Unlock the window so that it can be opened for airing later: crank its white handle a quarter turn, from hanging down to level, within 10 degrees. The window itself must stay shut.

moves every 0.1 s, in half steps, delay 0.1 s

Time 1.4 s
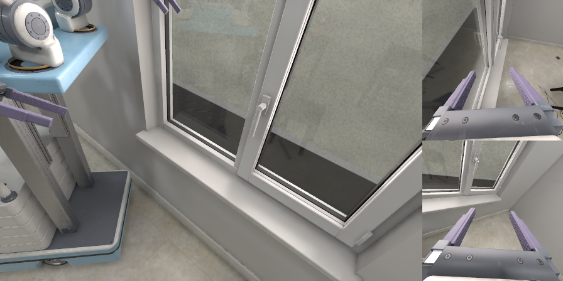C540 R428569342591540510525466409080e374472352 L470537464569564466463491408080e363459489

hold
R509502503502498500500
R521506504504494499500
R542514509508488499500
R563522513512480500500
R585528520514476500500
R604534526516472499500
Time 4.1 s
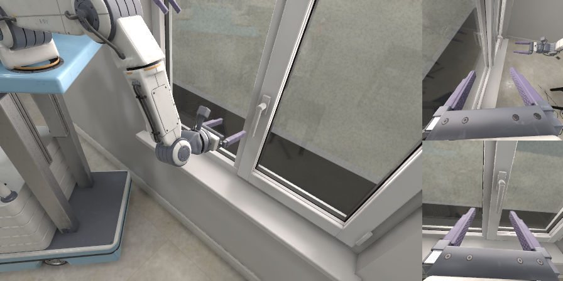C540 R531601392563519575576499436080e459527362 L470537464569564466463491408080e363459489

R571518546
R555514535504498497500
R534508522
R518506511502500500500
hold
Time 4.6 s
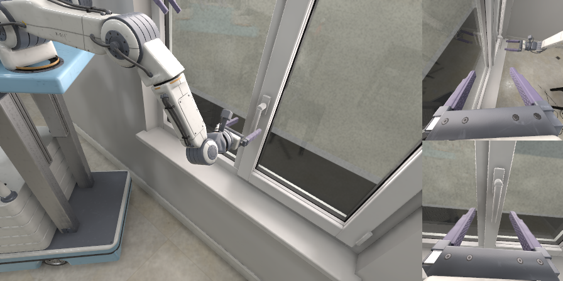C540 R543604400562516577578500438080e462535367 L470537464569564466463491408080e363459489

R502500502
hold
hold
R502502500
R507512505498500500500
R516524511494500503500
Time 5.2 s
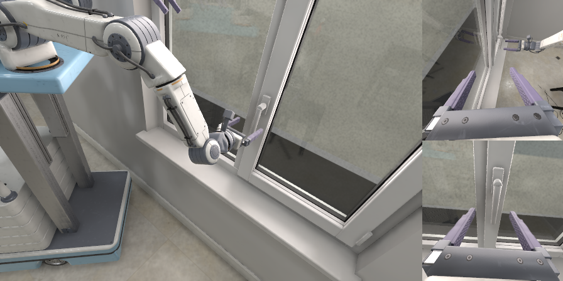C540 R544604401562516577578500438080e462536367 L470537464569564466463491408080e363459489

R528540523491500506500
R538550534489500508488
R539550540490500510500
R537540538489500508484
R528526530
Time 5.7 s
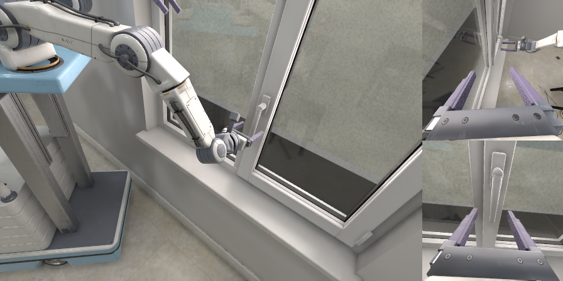C540 R549611405561522576578500438068e464542371 L470537464569564466463491408080e363459489

R520516521494500503500
R512508512
hold
hold
R500500502500500500460
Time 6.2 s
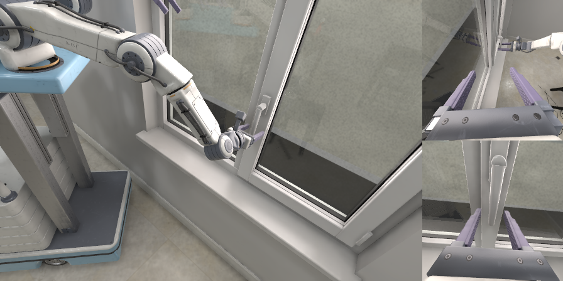C540 R553615409560526576578500438052e465546375 L470537464569564466463491408080e363459489

R500500500500500500460
R500500500500500500463
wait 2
R504500497498500498500
R509500492495500495500
R518498487490500488500
R527496479482500479500
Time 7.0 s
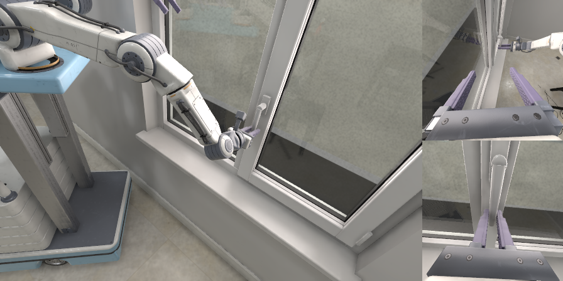C540 R553615409560526576579500438017e465547375 L470537464569564466463491408080e363459489

R539492469474502466500
R550488461466502457500
R554484460463504452500
R554478458461504450500
R554474460461504450500
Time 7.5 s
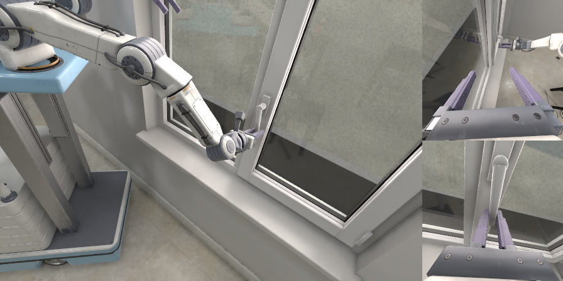C540 R557614406563525573578479440017e464549374 L470537464569564466463491408080e363459489

R554468460461504450500
R552464462460504448500
R550460463460504448500
R549454465460504448500
R547450467462502448500
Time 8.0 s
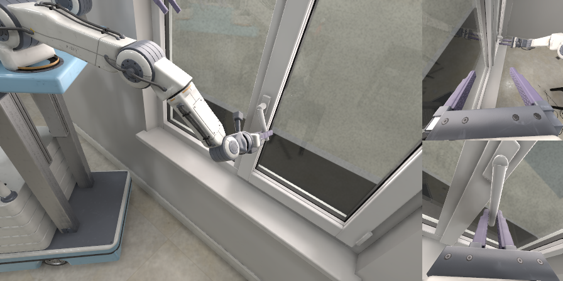C540 R563611401570523568567446449017e464550374 L470537464569564466463491408080e363459489

R543446470460502448500
R541442470462502448500
R538438473462502446500
R536434475460502446500
R533432478460502446500
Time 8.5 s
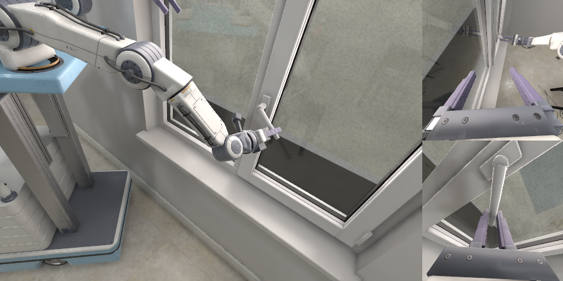C540 R568605397576516563546418466017e464550373 L470537464569564466463491408080e363459489

R529428481462502446500
R525426483462502446500
R522424488462502446500
R517426491464502447500
R513428494467502451500
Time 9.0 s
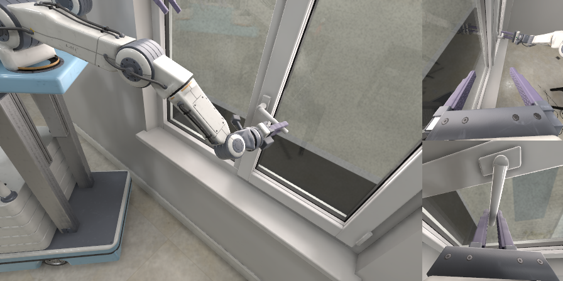C540 R571598395579509561523404484017e464548373 L470537464569564466463491408080e363459489

R510436496473502460500
R508442497478502465500
R506452499
R506458499491502481500
R506456499
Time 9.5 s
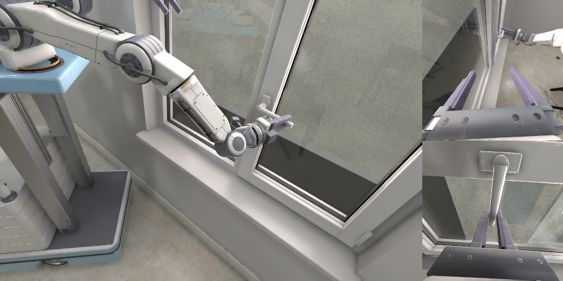C540 R572591394580502560503400500017e464546373 L471537464569564466463491408080e363459489

hold
hold
hold
hold
R504466501501500494500
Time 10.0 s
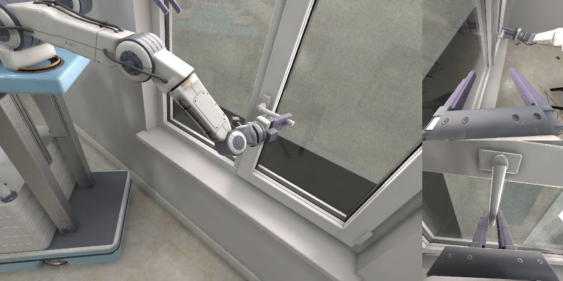C540 R572590394580502560500400503017e464545373 L471537464569564466463491408080e363459489

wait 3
R504476501501500494539
hold
hold
R502510502
R498510498500500500524
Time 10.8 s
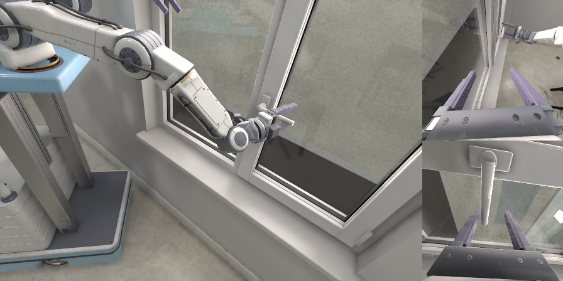C540 R573587394580500560497400503056e464544373 L470537464569564466463491408080e363459489

R488502492
R480504479
R461502460
R441500443
R427500432
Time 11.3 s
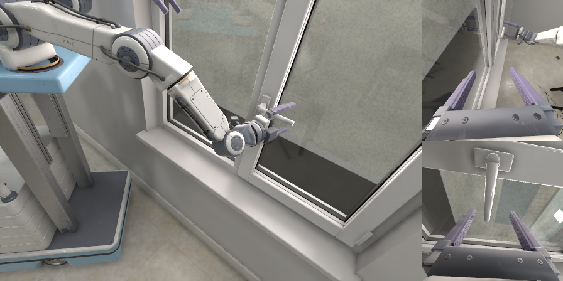C540 R569587390580499560497400503080e464543371 L470537464569564466463491408080e363459489

R422500426
R427500432500500500500
R437500442
R454498457
R468498471
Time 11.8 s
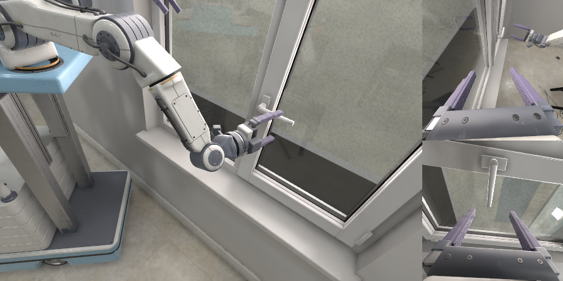C540 R555587377580499559497400503080e459533361 L470537464569564466463491408080e363459489

hold
hold
hold
hold
hold
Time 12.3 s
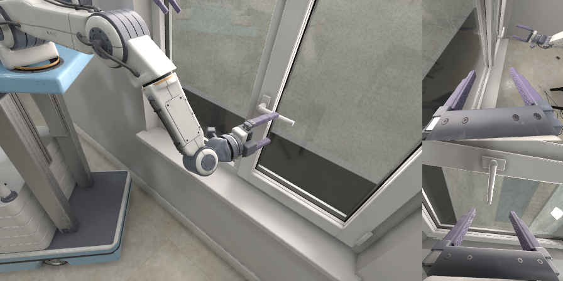C540 R553587375580499559497400503080e458533359 L470537464569564466463491408080e363459489

hold
R500500500
hold
hold
hold
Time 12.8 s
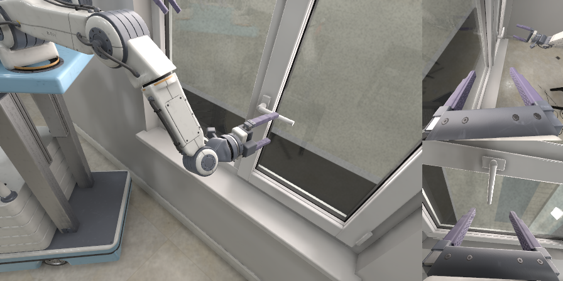C540 R553587375580499560497400503080e458533359 L470537464569564466463491408080e363459489

done
